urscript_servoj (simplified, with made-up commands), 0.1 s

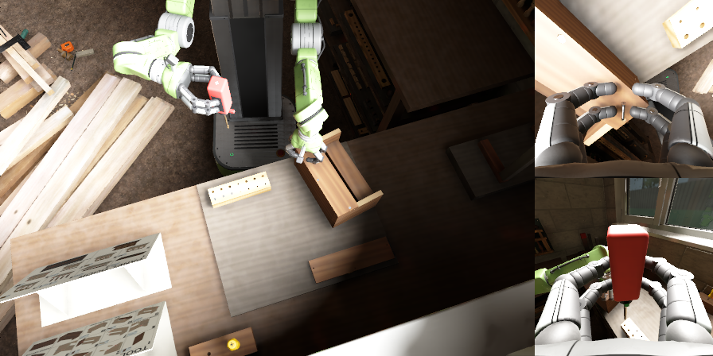R joints 16 -30 76 85 113 -108 75, 485 -54 1303, 40 91 -14, 92 -40 2, 35, tips 19 -22 144, 18 28 147, -18 28 147, -18 -22 144. L joints -1 -15 68 53 50 -134 119, 497 188 963, 0 0 -100, -37 -93 0, 18, tips 18 17 130, 18 -17 131, -18 -17 131, -18 17 131. Torso joints 817. Base. Camera 1091 74 2208, -38 -1 -92, 2 100 -2
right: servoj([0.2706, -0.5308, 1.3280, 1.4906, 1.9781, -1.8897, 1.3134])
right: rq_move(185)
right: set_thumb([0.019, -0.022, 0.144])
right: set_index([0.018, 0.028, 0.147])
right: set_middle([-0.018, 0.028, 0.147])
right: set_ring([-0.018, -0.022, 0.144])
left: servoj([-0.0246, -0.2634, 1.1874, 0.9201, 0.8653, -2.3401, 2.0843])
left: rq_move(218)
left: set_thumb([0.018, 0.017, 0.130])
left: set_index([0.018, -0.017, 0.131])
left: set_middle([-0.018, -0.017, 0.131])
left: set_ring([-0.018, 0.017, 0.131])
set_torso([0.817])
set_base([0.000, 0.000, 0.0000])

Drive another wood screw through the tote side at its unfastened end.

right: rq_move(215)
right: set_thumb([0.019, 0.014, 0.124])
right: set_index([0.017, -0.027, 0.111])
right: set_middle([-0.019, -0.026, 0.112])
right: set_ring([-0.019, 0.026, 0.113])
left: servoj([-0.0249, -0.2603, 1.1712, 0.9240, 0.8522, -2.3220, 2.0716])
